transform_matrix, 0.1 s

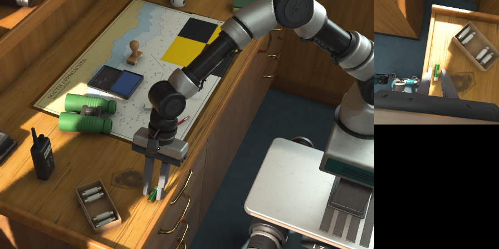R 459 446 17, 0 26 -97, 100 0 0, 26. Camera 84 1216 1131, 25 -66 -71, -92 -40 4
matrix: -0.002 1.000 -0.001 0.459 0.966 0.002 0.258 0.446 0.258 0.000 -0.966 0.017; gripper: 0.026

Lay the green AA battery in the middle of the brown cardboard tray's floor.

matrix: 0.000 1.000 0.000 0.459 0.966 0.000 0.258 0.446 0.258 0.000 -0.966 0.017; gripper: 0.000
